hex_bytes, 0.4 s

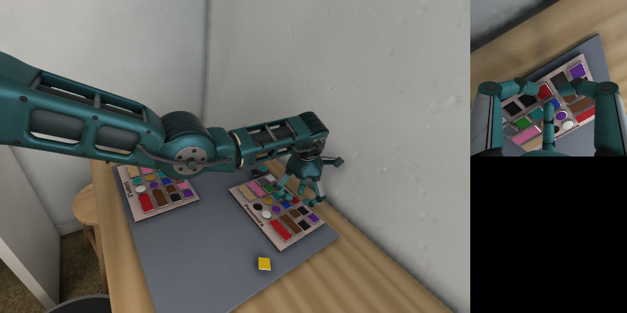R 237 439 440, 11 98 -14, -44 -8 -89, 34, tips 0 -26 136, 21 12 136, -22 13 136. Base. Camera 476, 7 58 81, 99 -12 0

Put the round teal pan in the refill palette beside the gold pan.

59A62077592C74D7AEBB1800800800800800800800800800800800800
